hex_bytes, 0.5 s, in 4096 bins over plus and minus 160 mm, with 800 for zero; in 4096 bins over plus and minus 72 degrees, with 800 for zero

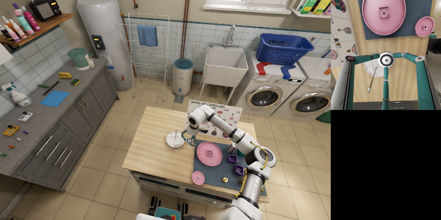R 175 938 465, 0 100 0, -72 1 -70, 45, tips 0 -27 199, 26 15 199, -25 15 199. Base. Camera 1111, 0 78 63, 100 0 0

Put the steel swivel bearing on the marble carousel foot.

2F981D68C800800800D39800800800800800800800800800800800800
